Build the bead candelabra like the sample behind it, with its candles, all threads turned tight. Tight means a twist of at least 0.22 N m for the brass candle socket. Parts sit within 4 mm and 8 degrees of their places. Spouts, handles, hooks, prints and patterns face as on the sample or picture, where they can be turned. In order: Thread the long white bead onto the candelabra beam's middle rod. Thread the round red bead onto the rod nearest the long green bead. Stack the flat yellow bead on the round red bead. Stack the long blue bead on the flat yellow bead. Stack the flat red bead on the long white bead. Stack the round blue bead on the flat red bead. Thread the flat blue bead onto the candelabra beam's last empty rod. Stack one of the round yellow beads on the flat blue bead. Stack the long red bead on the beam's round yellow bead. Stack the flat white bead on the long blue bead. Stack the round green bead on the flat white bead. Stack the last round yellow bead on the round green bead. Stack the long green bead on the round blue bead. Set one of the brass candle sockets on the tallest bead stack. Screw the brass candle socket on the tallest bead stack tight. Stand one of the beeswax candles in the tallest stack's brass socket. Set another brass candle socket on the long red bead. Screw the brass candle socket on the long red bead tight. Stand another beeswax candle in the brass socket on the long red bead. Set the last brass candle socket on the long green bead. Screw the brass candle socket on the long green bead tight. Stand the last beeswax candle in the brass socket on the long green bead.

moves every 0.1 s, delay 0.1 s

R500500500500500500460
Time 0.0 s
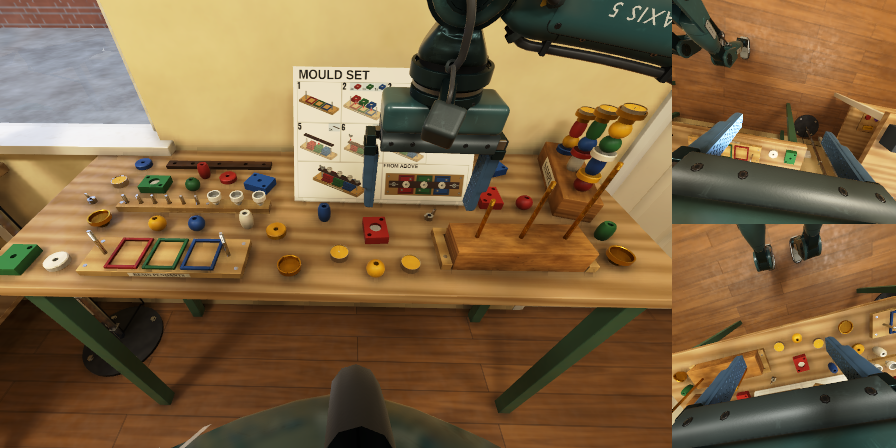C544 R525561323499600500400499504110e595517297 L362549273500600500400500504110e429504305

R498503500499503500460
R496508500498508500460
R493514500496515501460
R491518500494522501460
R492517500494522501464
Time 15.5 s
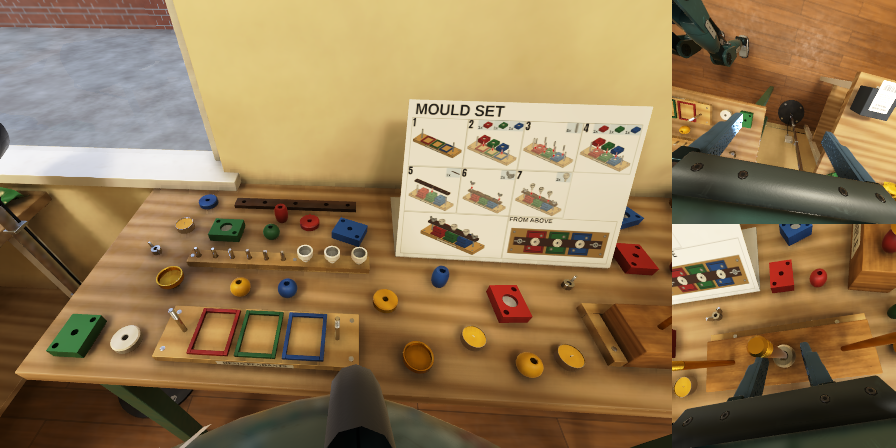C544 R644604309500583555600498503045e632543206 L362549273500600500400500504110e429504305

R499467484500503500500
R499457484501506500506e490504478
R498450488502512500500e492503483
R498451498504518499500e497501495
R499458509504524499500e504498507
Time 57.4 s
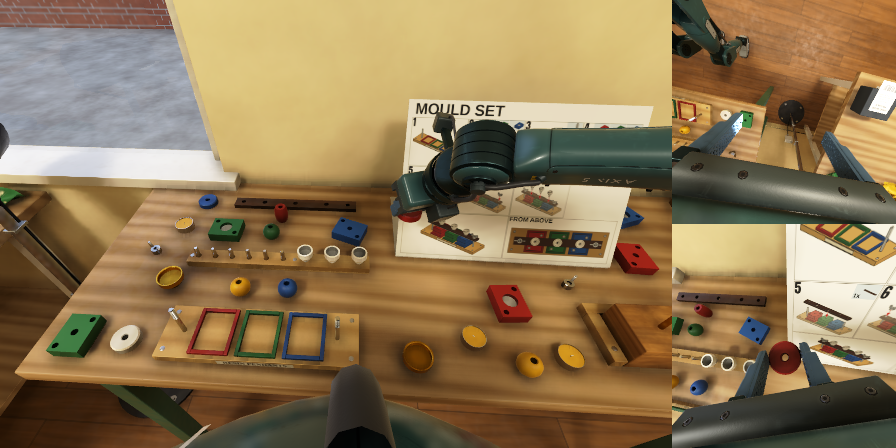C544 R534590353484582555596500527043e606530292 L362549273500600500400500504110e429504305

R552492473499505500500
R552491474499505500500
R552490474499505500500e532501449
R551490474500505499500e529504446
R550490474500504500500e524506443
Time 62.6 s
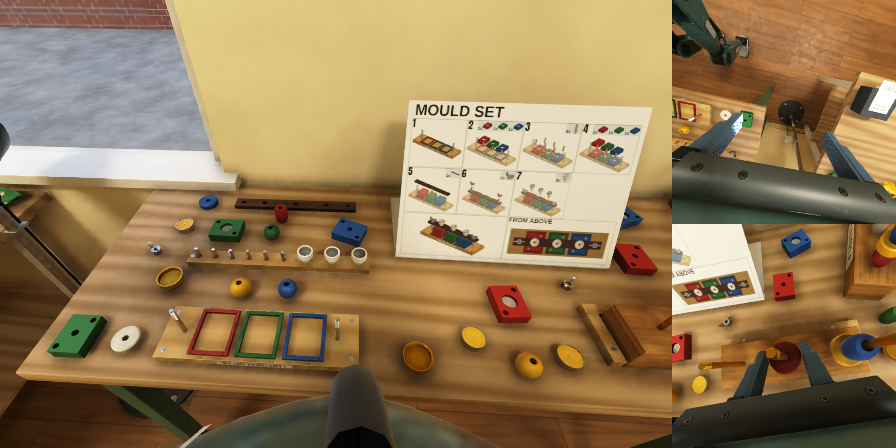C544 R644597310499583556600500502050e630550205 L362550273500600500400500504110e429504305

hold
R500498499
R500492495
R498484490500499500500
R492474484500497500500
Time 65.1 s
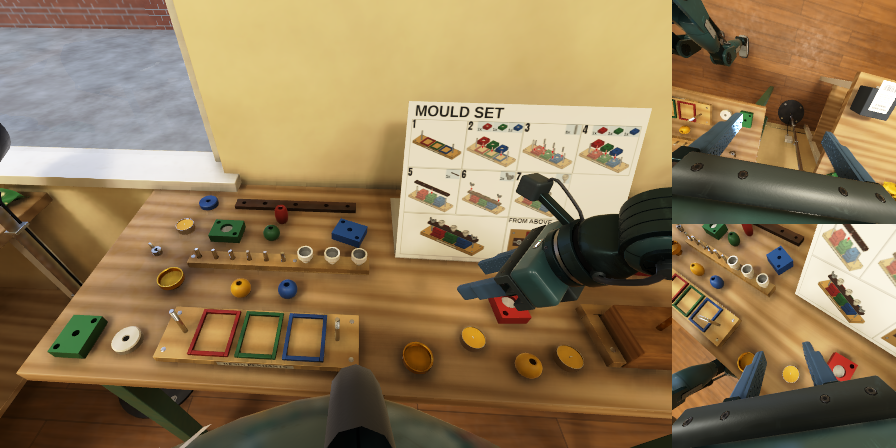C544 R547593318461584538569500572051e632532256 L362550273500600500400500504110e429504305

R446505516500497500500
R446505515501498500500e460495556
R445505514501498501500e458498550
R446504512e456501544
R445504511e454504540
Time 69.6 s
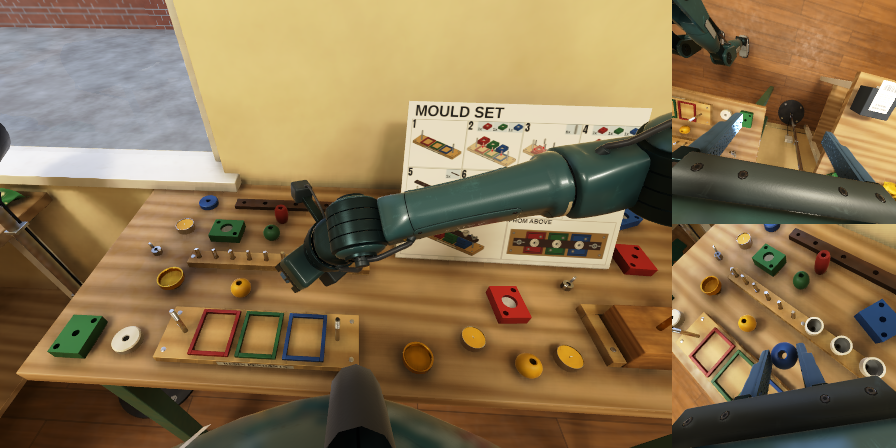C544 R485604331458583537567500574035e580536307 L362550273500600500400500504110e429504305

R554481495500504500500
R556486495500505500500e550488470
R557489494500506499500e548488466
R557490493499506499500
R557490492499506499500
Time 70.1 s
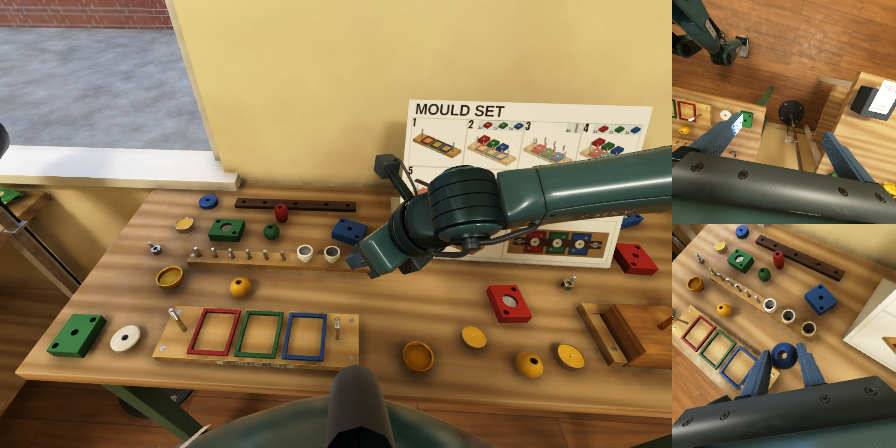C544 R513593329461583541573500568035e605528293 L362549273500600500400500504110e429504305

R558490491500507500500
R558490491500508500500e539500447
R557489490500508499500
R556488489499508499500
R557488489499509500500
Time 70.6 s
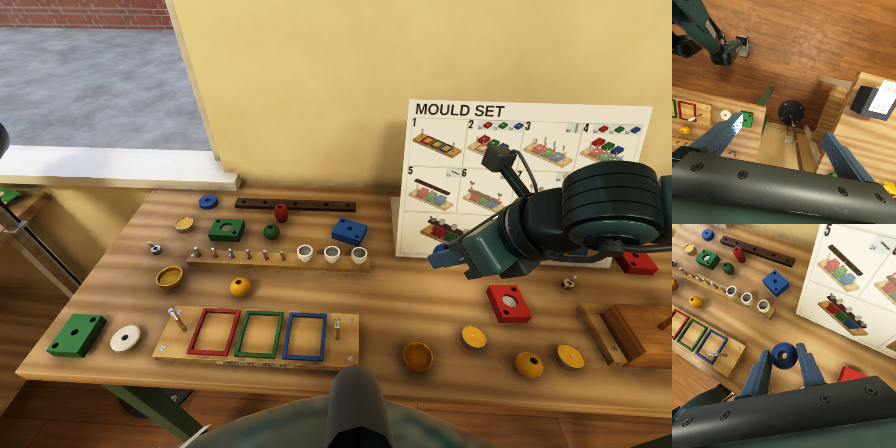C544 R542587324467583546581500559035e627528267 L362549273500600500400500504110e429504305

R557488489500509500500
R557488488500510499500
R556488487499510499500
R556487487499510500500
R556487486500511500500
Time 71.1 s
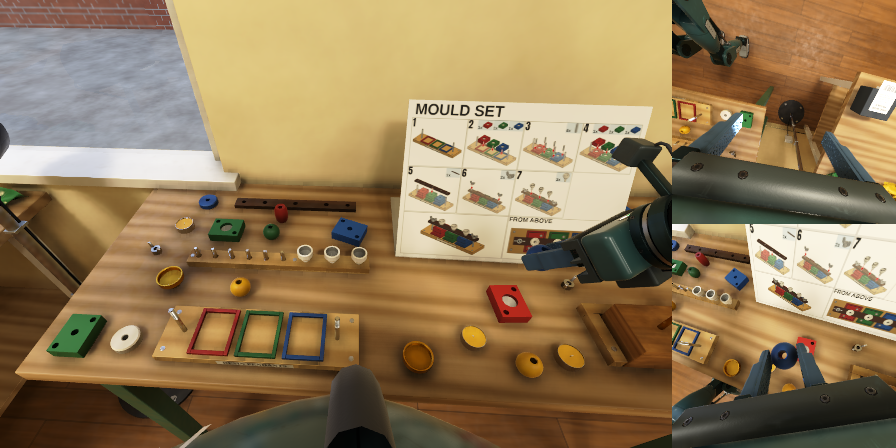C544 R571580318475583550590500544035e636537236 L362549273500600500400500504110e429504305

R556487485500511500500e494523454
R556488484500512499500e491523462
R555488484499512499500
R555488483499513499500
R555488482500513500500
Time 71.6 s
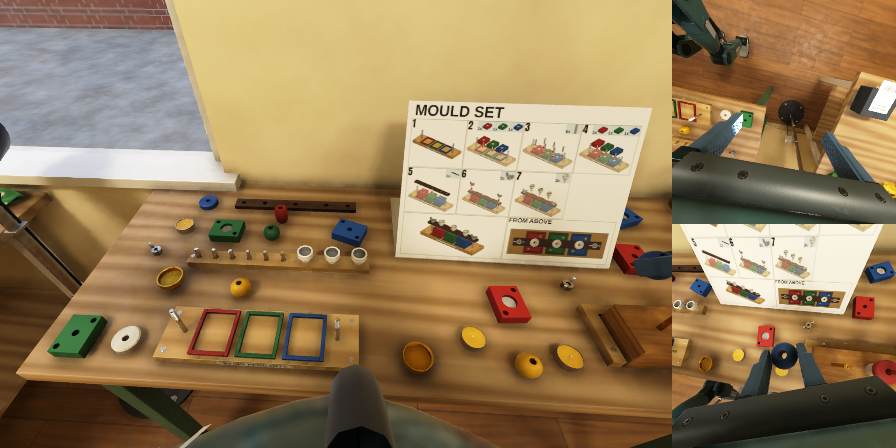C544 R600574311486583554597500526035e633548213 L362550273500600500400500504110e429504305

R555488481500514500500e491513479
R555488480500514500500e492511485
R554490481500514500500e493509488
R552494486500514499500e495504492
R547498491500513499500e498501497
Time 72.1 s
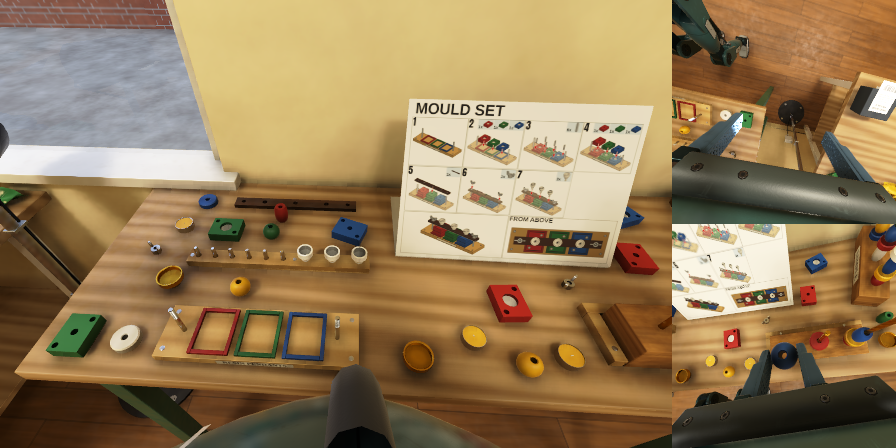C544 R629567301498583556600501502035e629554202 L362549273500600500400500504110e429504305

R533504499500509499500
R518507504
R506505505500501500500
hold
hold
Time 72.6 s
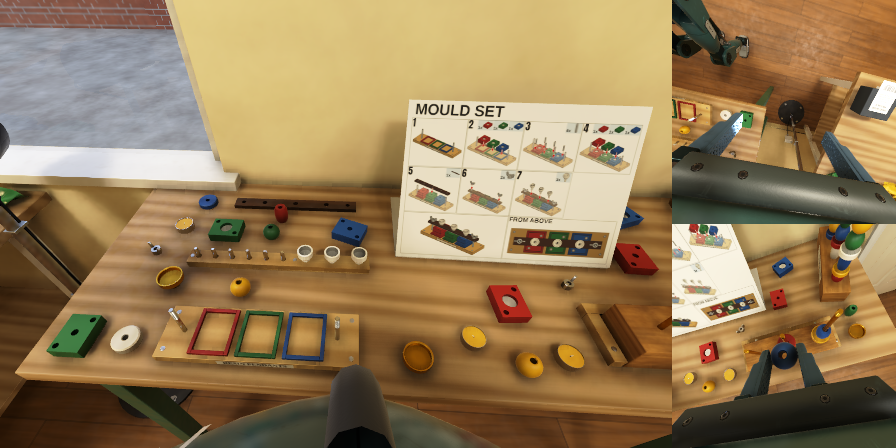C544 R644569300506583556599500489035e628554202 L362549273500600500400500504110e429504305

hold
hold
R500500504
R501500509
R501501515
R501502519
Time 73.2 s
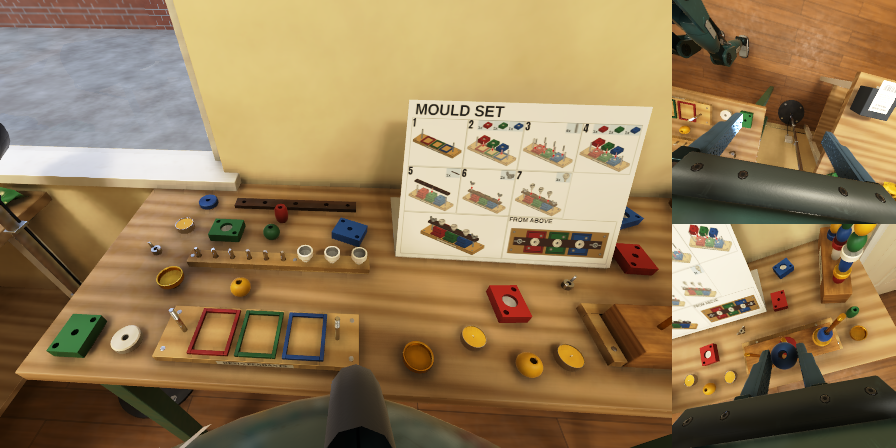C544 R644569303506583556599500489035e629553203 L362549273500600500400500504110e429504305

R501503516
R501505511
R501507505
R500509502
R500510500
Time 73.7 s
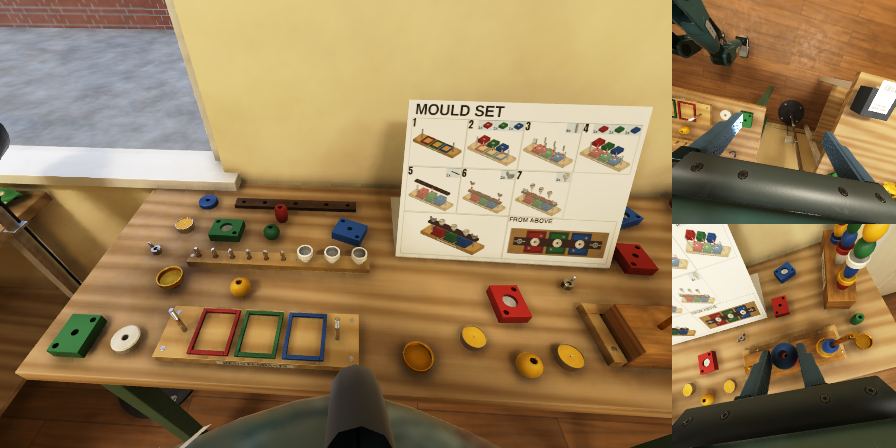C544 R644572309506583556599500489035e631550208 L362549273500600500400500504110e429504305

R500511500e499503499
R500516500e498505497
R500522500e498503497
R500527499e497503494
R500530499e497503494
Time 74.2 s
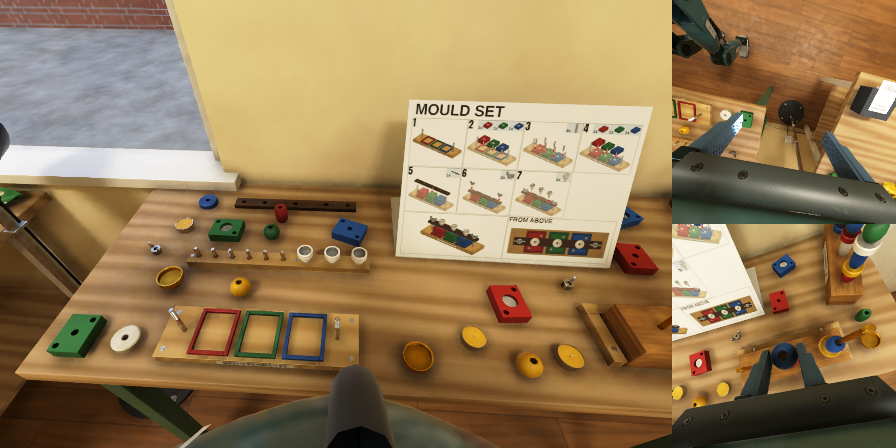C544 R644580309506583556599501489035e631551206 L362549273500600500400500504110e429504305

R500527500e498502496
R500522500e499501498
R500515500
R500509500
hold
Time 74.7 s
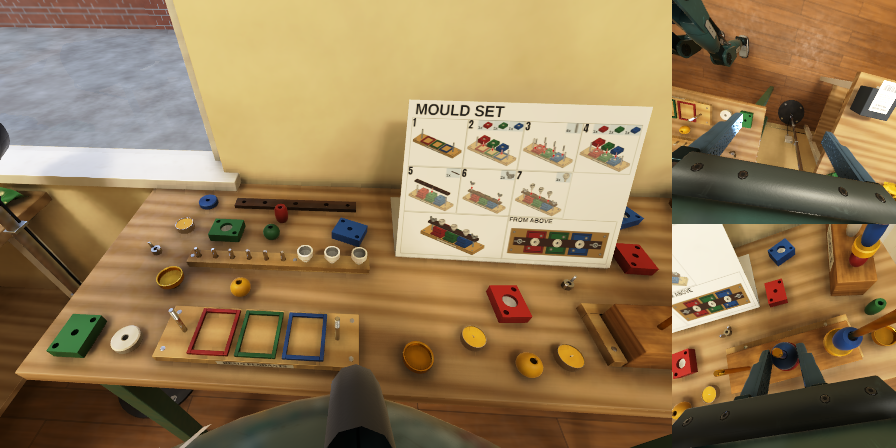C544 R644592309506583556599501489035e630552204 L362549273500600500400500504110e429504305

hold
hold
R500500500500500500517
hold
hold
hold
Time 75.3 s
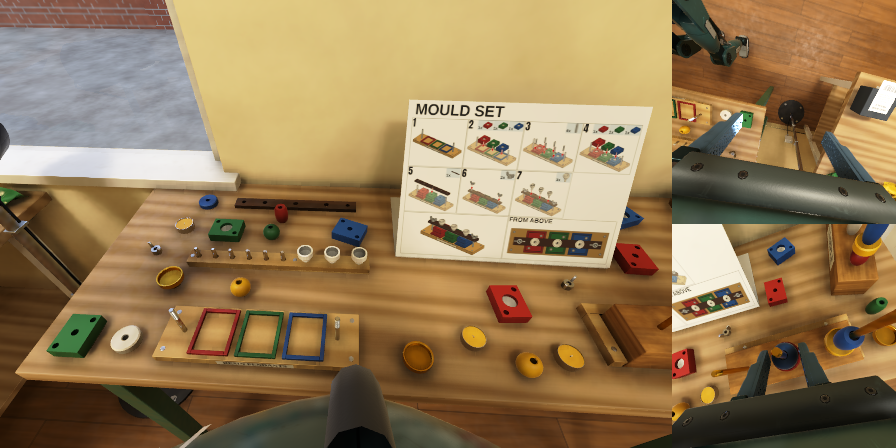C544 R644592309506583556599501489044e630552204 L362549273500600500400500504110e429504305

hold
hold
R499496498
R499490494
R498480489499500500500
R497469485
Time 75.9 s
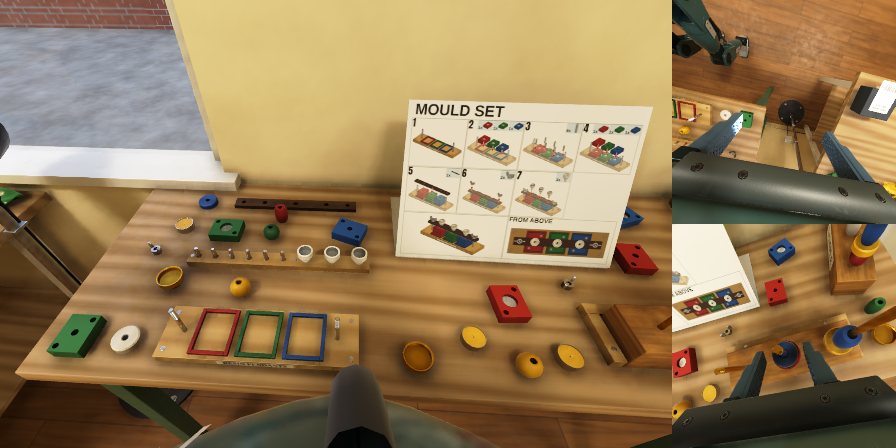C544 R644590308506583556599500489052e629552203 L362549273500600500400500504110e429504305

R496462485498500500500e498502497
R494459489496500500500e503498507
R492461501493500501500e510491520
R491468516490499501500
R491470528489498501500
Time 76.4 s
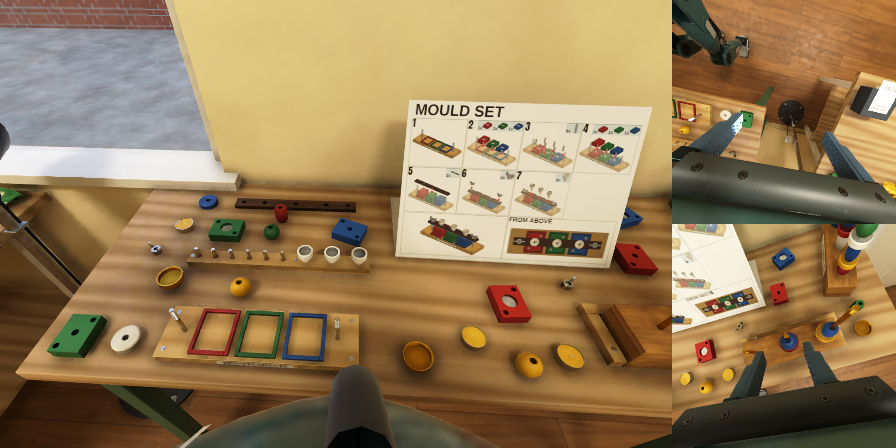C544 R641572303506586551599500489052e630551205 L362549273500600500400500504110e429504305

R490469535489496501500
R490467535489496501500
R492470532489497501500
R494476525490498501500
R496484516493499501500
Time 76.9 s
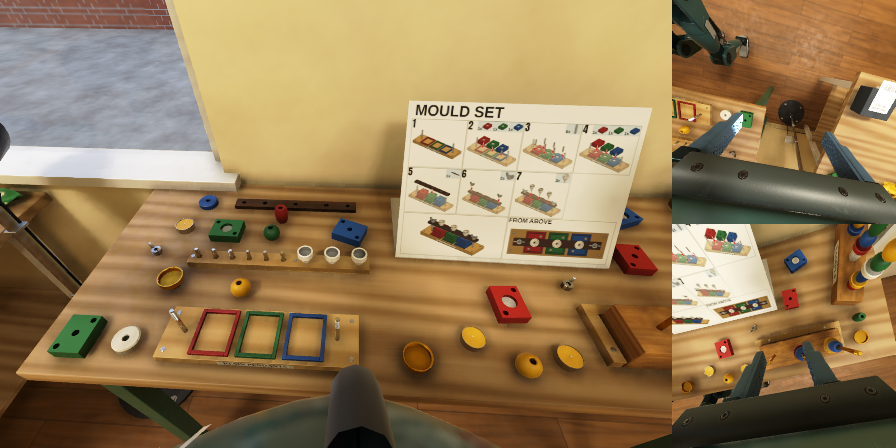C544 R637556318502594533600500494052e636536232 L362550273500600500400500504110e429504305

R498491508496499500500
R499496503
hold
hold
hold
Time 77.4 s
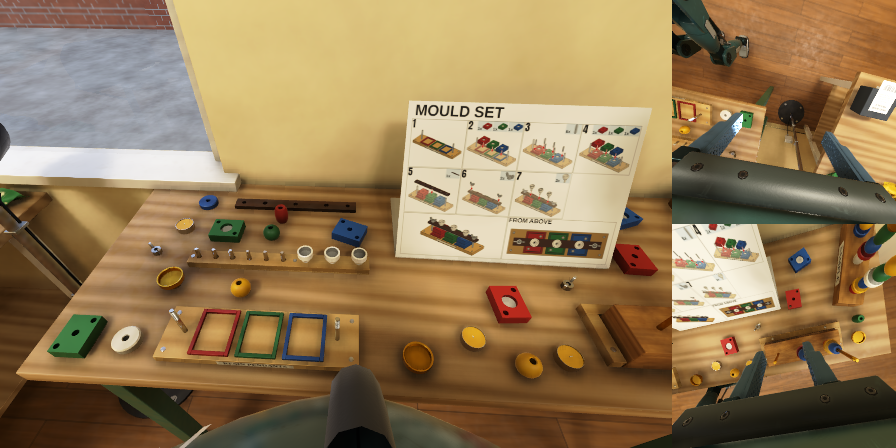C544 R635552323501597526600500496052e635531241 L362550273500600500400500504110e429504305

hold
L499499498499500501500
L498499497
L497498495498501502500e499506502
L496497494497501503500e498510504
L495495493496501505500e498513505
L494494491496501505500e498512505
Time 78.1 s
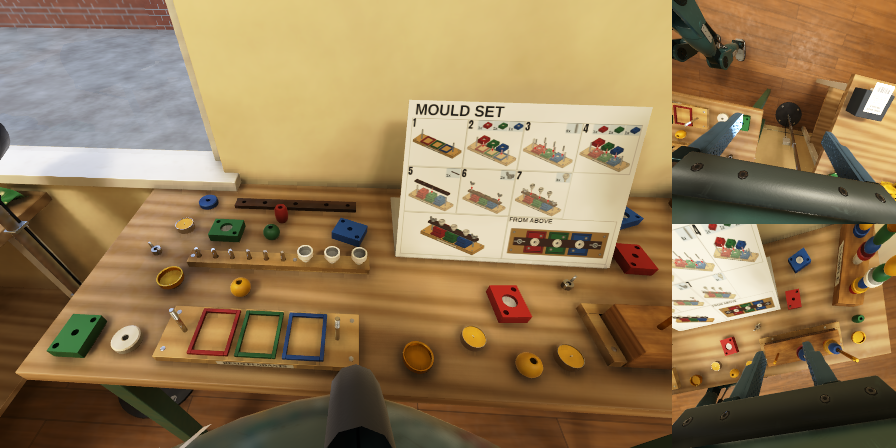C544 R635551323501597526600500496052e635531241 L361548271497600497400497505110e429506306

L494493490495502506500e498513505
R500500500 L493491489494503507500e498514505
L493489488493503508500e497518506
L493487488492503508500e496520506
L493485488490504509500e497522506
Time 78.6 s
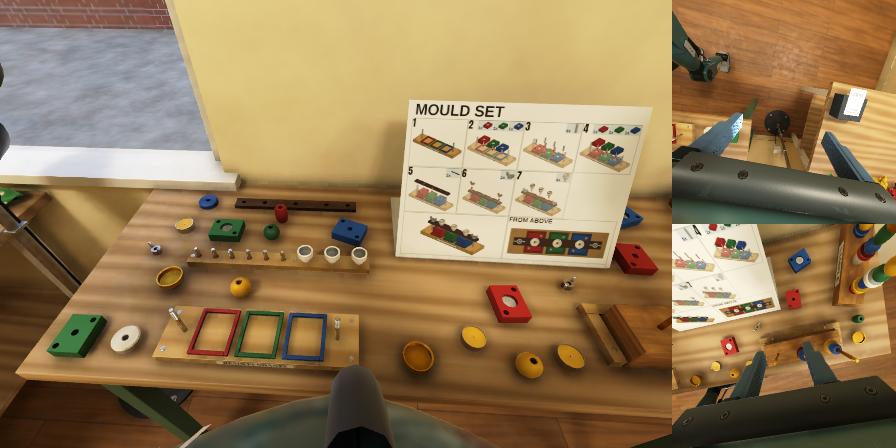C544 R635551323501597526600500496052e635531241 L357544265485598488401486509110e427513308

L493483488489505510500e496524505
L494480489488506510500e495527505
L495477491487507511500e494529504
L496474493485507511500e494530503
L497472495483508512500e494533502
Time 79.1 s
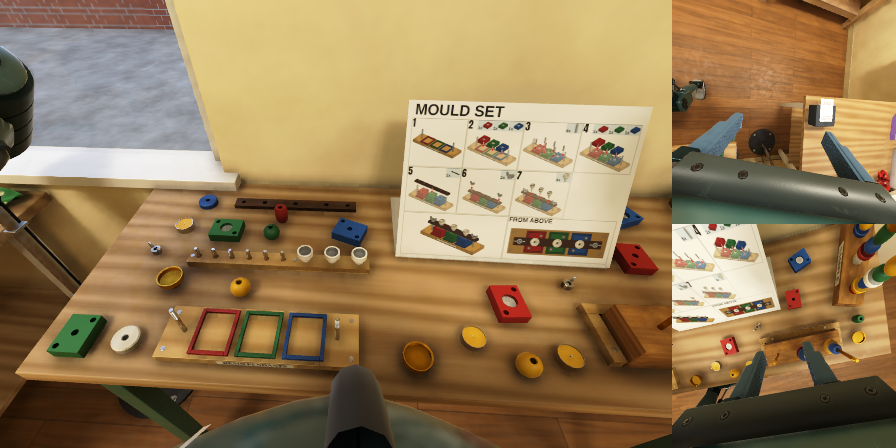C544 R635551323501597526600500496052e635531241 L354534260466590471407472523110e425526311

L499470499481509512500e495534501
L502468503479510512500e495535499
L504466508478511512500e494535497
L507466513476512512500e494538495
L510467520474512512500e492540492
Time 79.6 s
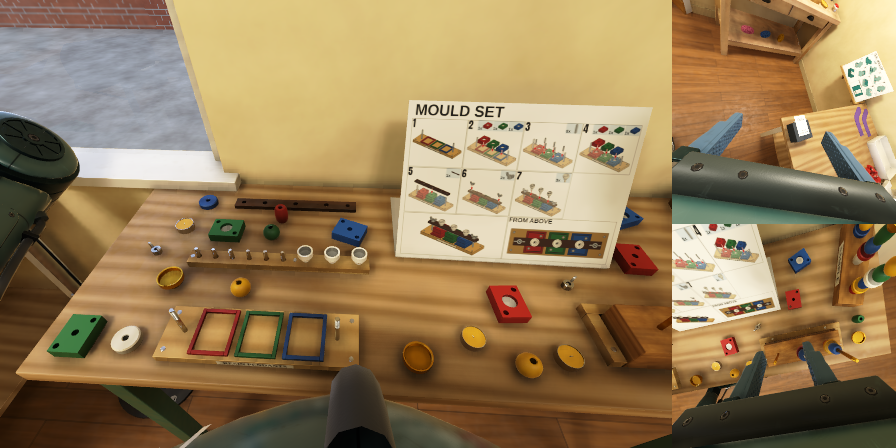C544 R635551323501597526600500496052e635531241 L355518260443566451420466549110e422544311

L513468526471513512500e494542490
L517471533469513511500e493541487
L522475539467514511500e493541484
L525481546464514510500e491542480
L528488552461514510500e491541477
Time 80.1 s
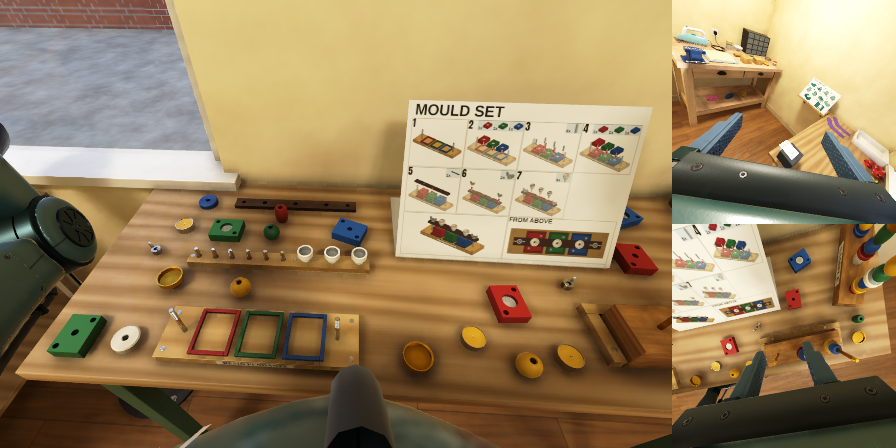C544 R635551323501597526600500496052e635531241 L363503276420523444441487579110e419564305

L530495558458513510500e489540473
L530501564452512511500e484537468
L527507571444509513500e476532463
L527514579437502517500e468526457
L538519584433492530500e463517454
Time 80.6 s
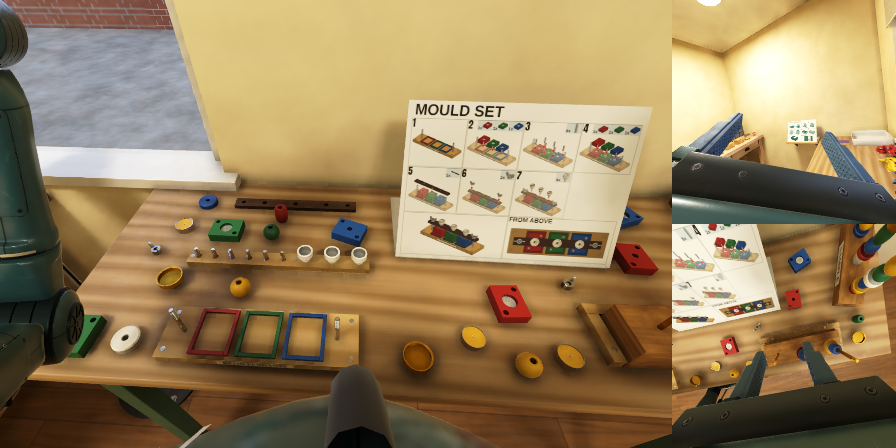C544 R635551323501597526600500496052e635531241 L378501307411468468456547576110e412584290

L557521579441484546500e463508457
L568521562458485554500e470502467
L569518542474489552500e479497478
L566515525486493546500e485496485
L561513512494495542500e488495490
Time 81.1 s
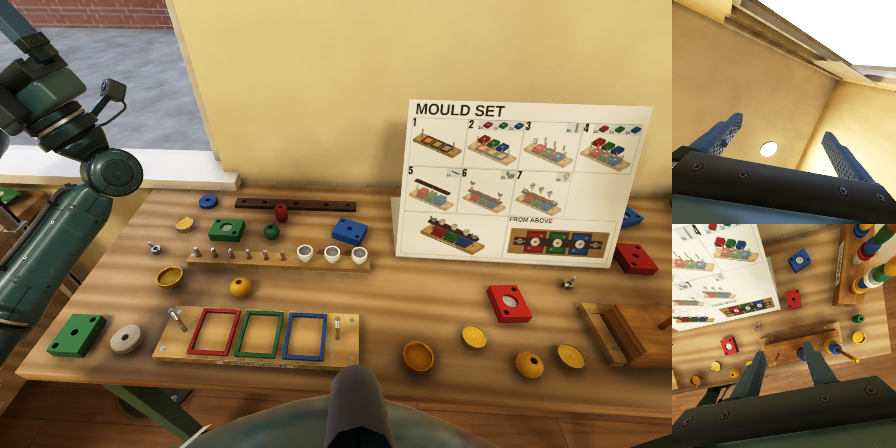C544 R635551323501597526600500496052e635531241 L406512342465407510407536512110e396588271

L557512503499497539500e490495493
L554512498501498537500e492495495
L551515498501498535500e493495496
L548522501501497535500e493495496
L544529505500495535500e494495496
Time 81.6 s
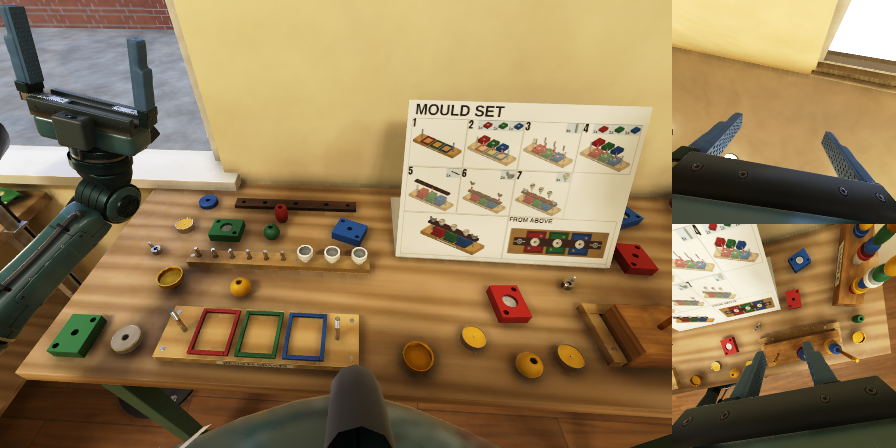C544 R635551323501597526600500496052e635531241 L435520344530406515405470505110e392586268

L539536508498494534500e493495496
L533541511498493534500e493495496
L527545513498492533500e494495497
L521545514500491532500e494494497
L518542509505491532500e494493499
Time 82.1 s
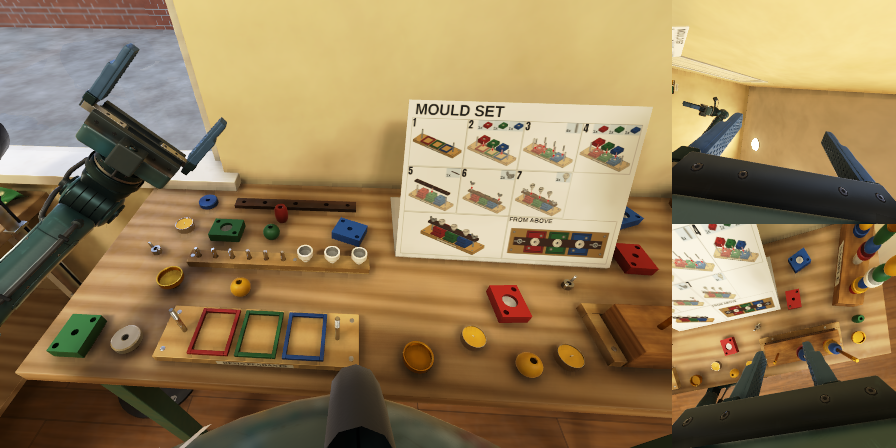C544 R635551323501597526600500496052e635531241 L454540349577440523439421498110e389584266

L519535501512494532500e494492502
L521527492520498533500e495490506
L523522485527503535500e496488509
L521520481531507536500e497486512
L515521482533509537500e497486513
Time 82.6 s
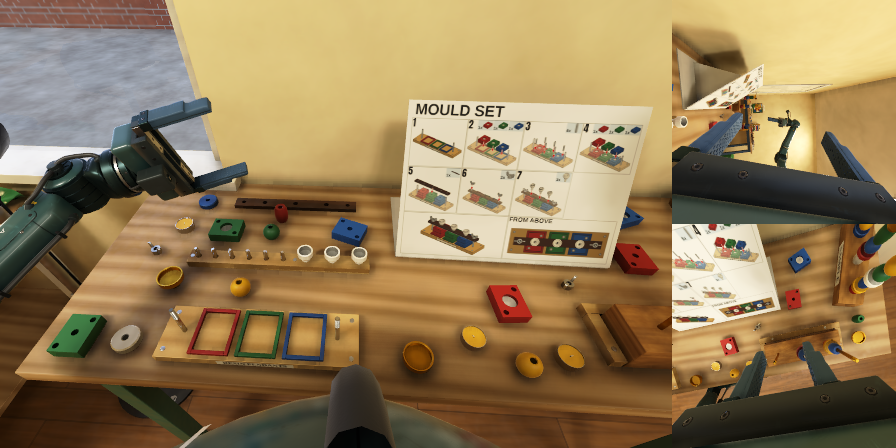C544 R635551323501597526600500496052e635531241 L465557348597486521492405470110e387580267

L508523486533510537500e497485513
L500524492532510536500e498485512
L491523498530509536500e498485511
L484522504528508536500e498485510
L478518510525506535500e498485510
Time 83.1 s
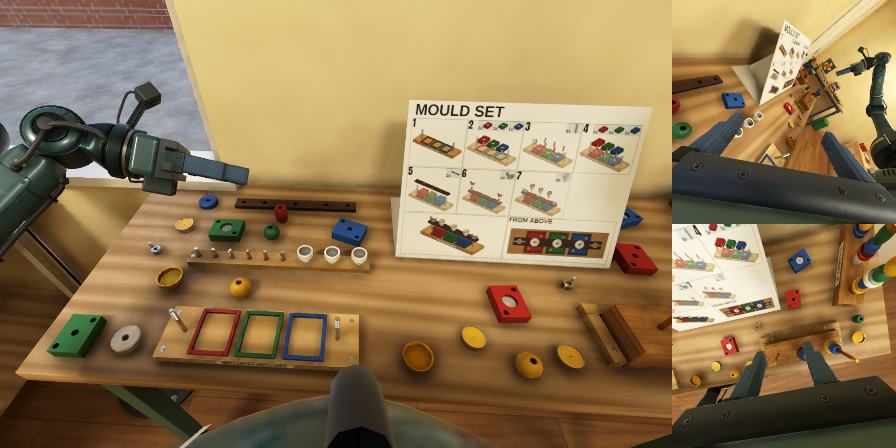C544 R635551323501597526600500496052e635531241 L467569342590541511534448422110e385573273

L473514515520502534500e498484510
L469512520513495532500
L468511525506485527500
L472511525499476518500e498482508
L477511522496473510500e498484506
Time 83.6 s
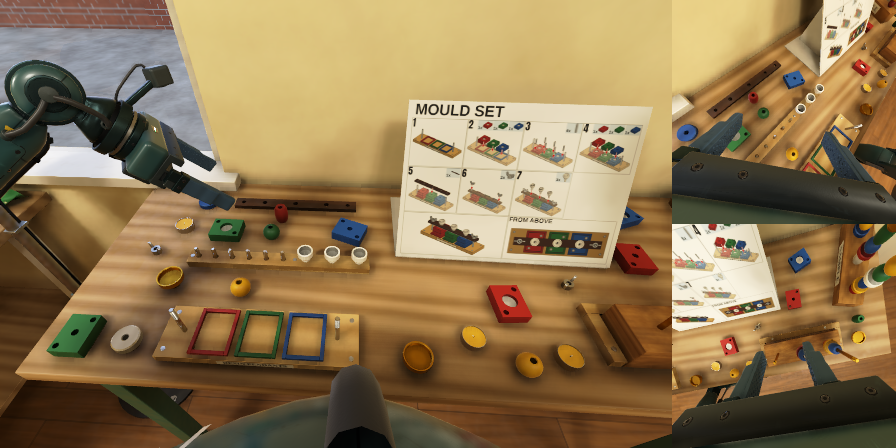C544 R635551323501597526600500496052e635531241 L453576350553579530552498415110e384564278

L480510519495473505500e498485505
L483509517496474503500e499487505
L483507516497475502500e499488504
L483506514499477501500e498489502
L482505513500478500500e498490501
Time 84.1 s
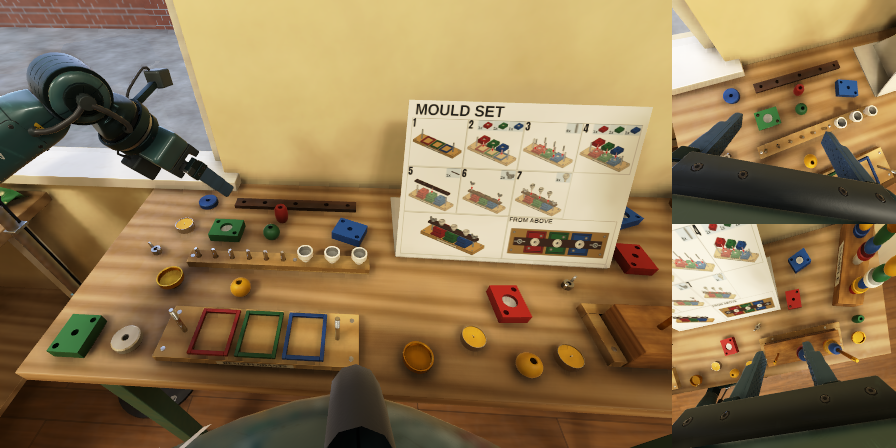C544 R635551323501597526600500496052e635531241 L442581360526587543585501448110e383557281

L482504512500479500500e499491502
L483503512501480500500e499491502
L484502511502481500500e499491502
L484501509502483500500e499492501
L484500508502485500500e499492501
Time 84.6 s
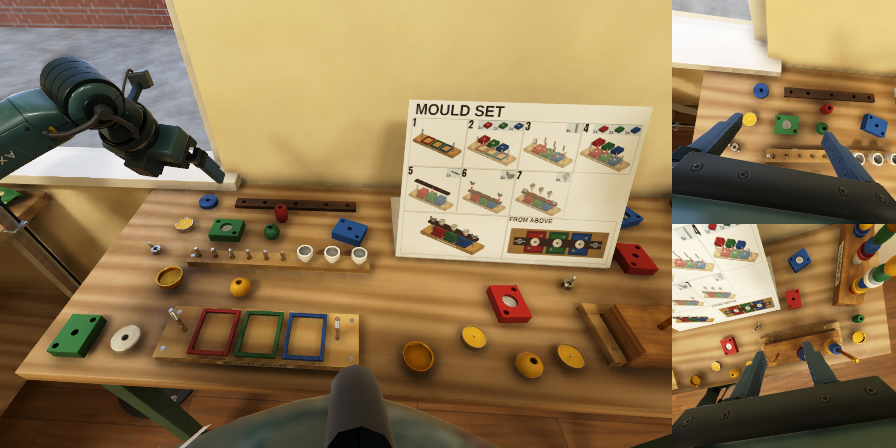C544 R635551323501597526600500496052e635531241 L433583366508586550598501483110e383552282

L485500507503486500500e499494500
L487500507503487500500e499495500
L488500506503488500500e499494500
L489500506503490500500e499495500
L491499505503492499500e500496501
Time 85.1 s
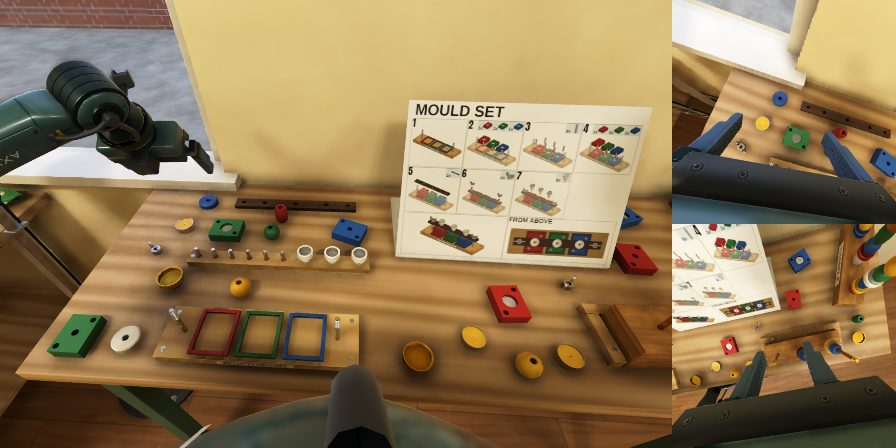C544 R635551323501597526600500496052e635531241 L426583370495583555600501508110e382549282

L492499504502493499500e499498499
L493499503502494500500e499498499
L495499502502495500500e500498500
L497500501501497500500e500497501
L498500500
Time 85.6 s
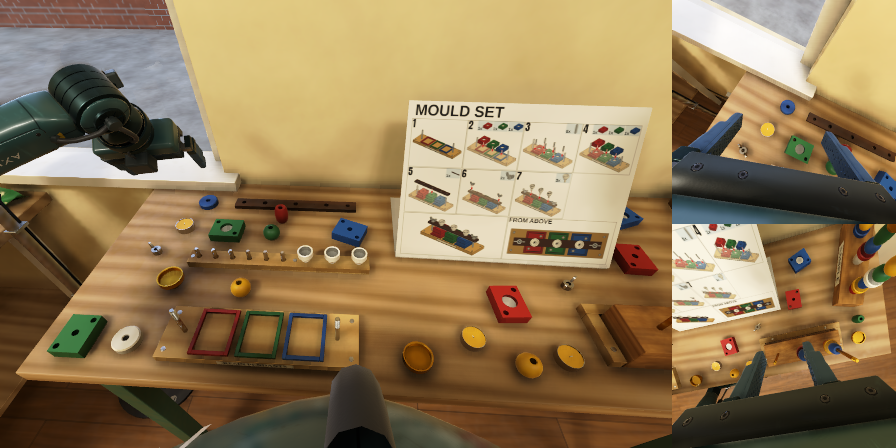C544 R635552323501597526600500496052e635531241 L422583372488581557598500520110e382547282

hold
hold
hold
hold
L500507507
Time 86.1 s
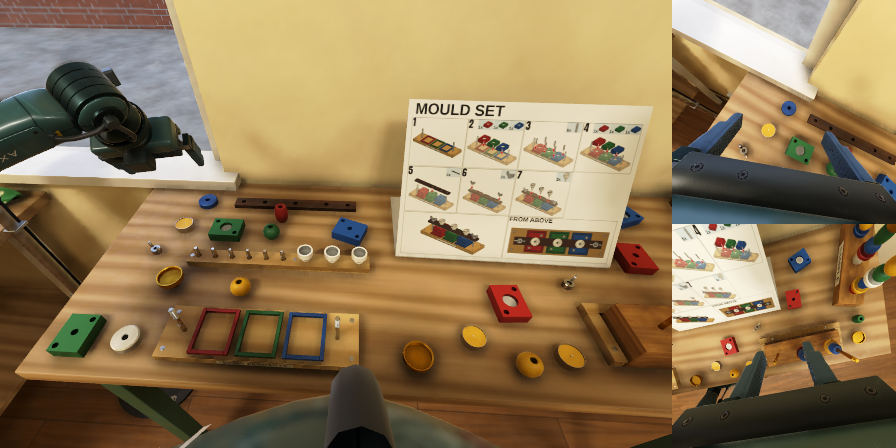C544 R635551323501597526600500496052e635531241 L421582372488581557598500521110e382546282

L501515515499501500460
L501526527498502500460
L501534536498503499460
L500538540499502499461
L500538540499502500500
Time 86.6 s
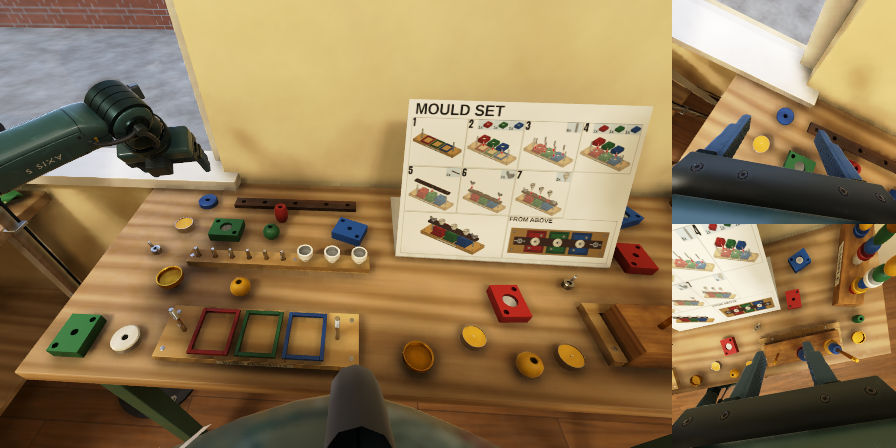C544 R635551323501597526600500496052e635531241 L421594384490583555598500518085e387550288

L501540531
L501541520
L500534509
L500522504
L500510501
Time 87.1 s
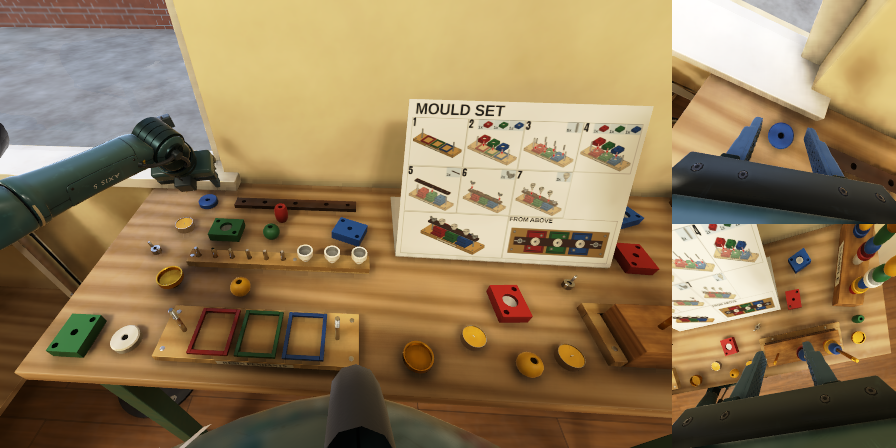C544 R635551323501597526600500496052e635531241 L421613396490583555599500517059e399558296

hold
hold
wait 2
L500502499
L501505499
L501510498
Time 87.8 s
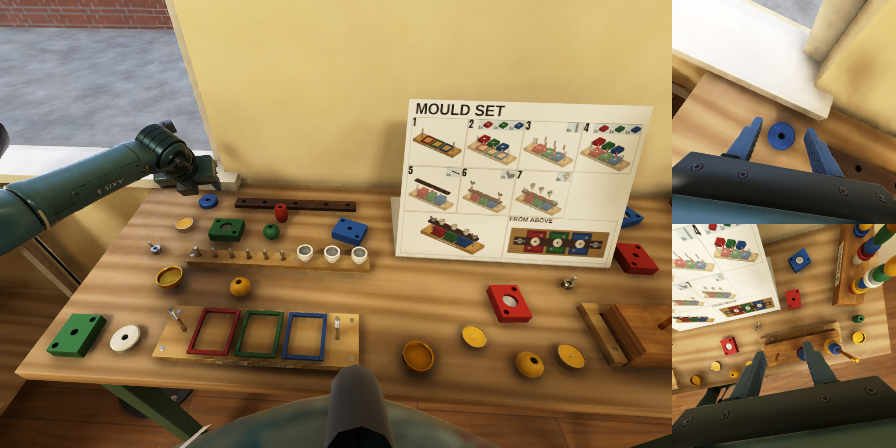C544 R635551323501597526600500496052e635531241 L421615396490583555599500517059e399559296

L502513498
L501513499
L500512500
L500509500
L500506500
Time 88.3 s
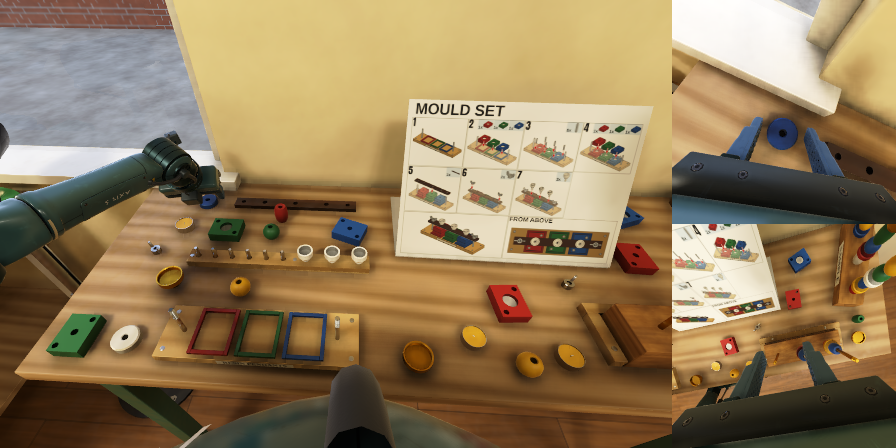C544 R635551323501597526600500496052e635531241 L422621395491583555599500517059e400561296

L500502500
hold
L500500500500500500478
hold
hold
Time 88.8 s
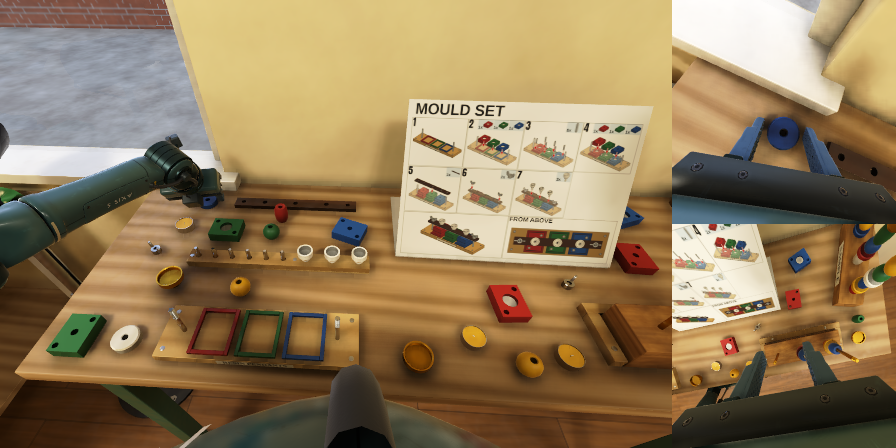C544 R635551323501597526600500496052e635531241 L422622395490583555599500517050e400562296

hold
hold
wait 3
L500490500
L501479499500501500500
L506463495500502500500
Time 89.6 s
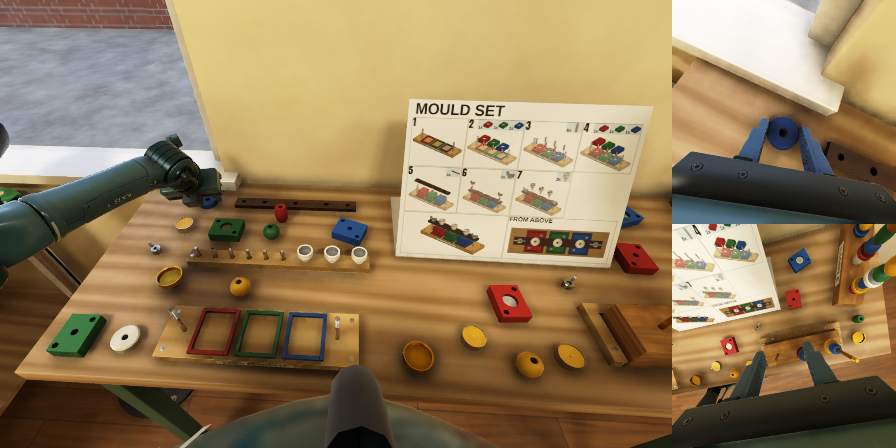C544 R635551323501597526600500496052e635531241 L422621395490583555599500517042e400562296

L513454490500504500500
L524454483500507500500
L533463475500510500500
L541476469500512500500e489489493
L545484467500513500500
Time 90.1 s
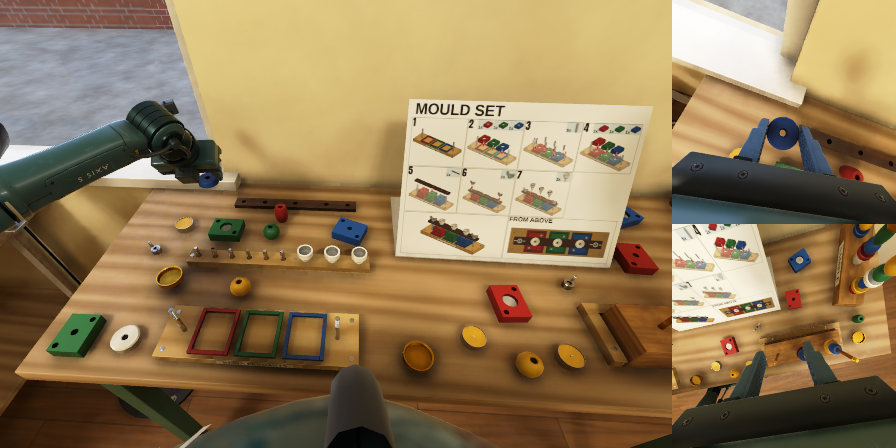C544 R635551323501597526600500496052e635531241 L431600388496583556600500507042e394554294

L548489465500514500500
L548489465499514500500
L547488465499514499500
L548486466500514499500
L547486466500514500500
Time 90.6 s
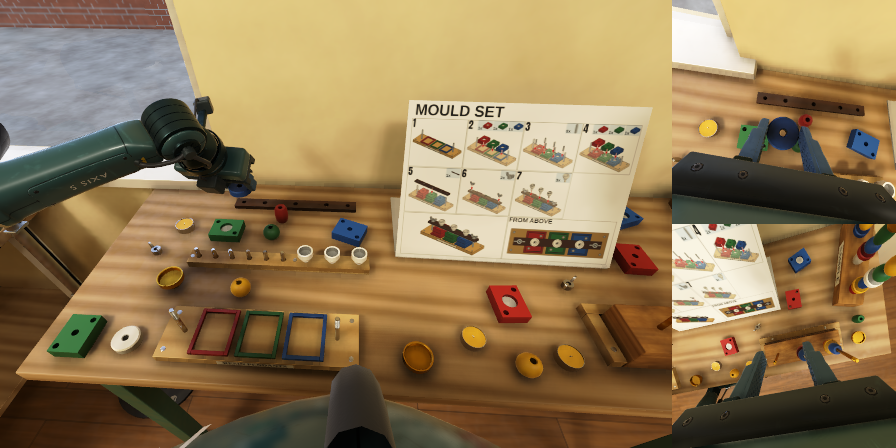C544 R635551323501597526600500496052e635531241 L455593371509583555599500483042e392553293

L547486466500514500500
L544486468500513500500
L539488471500512500500e512494511
L529491479499509500500
L518494487499505500500
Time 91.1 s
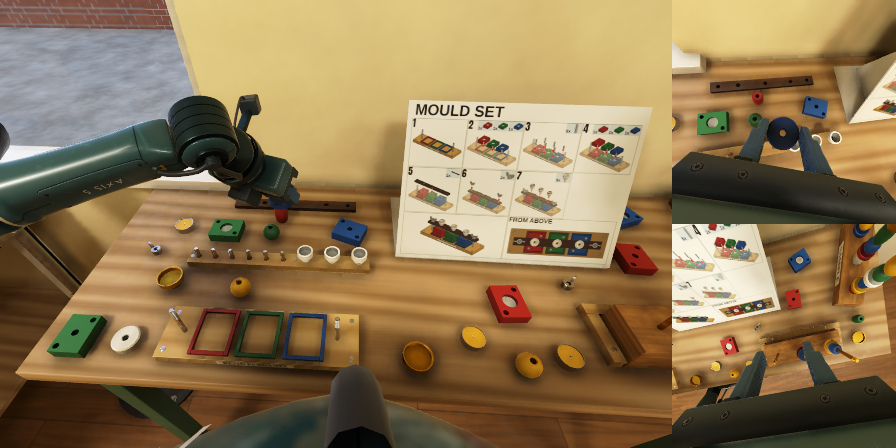C544 R635551323501597526600500496052e635531241 L478586354522582552592500460042e397551297

L508497494500502500500
hold
hold
hold
B500499499
B500496496
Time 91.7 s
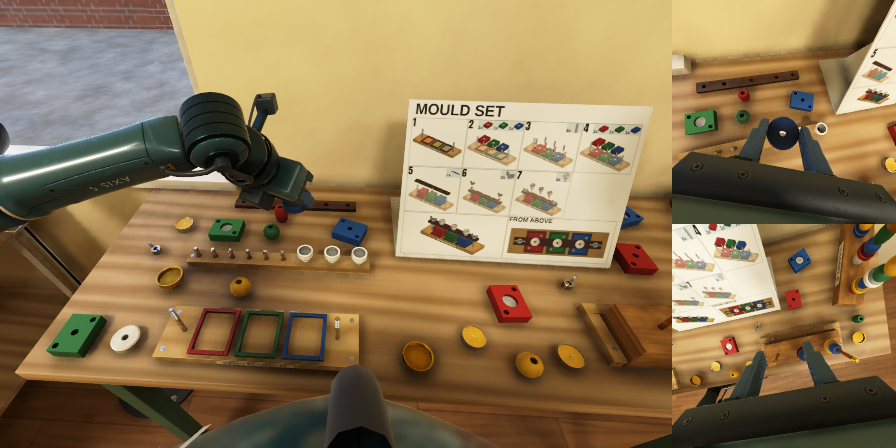C544 R635551323501597526600500496052e635531241 L483584351525583551590500456042e399550299

B499491492
B498486487
B498481482
B498477478
B498473474
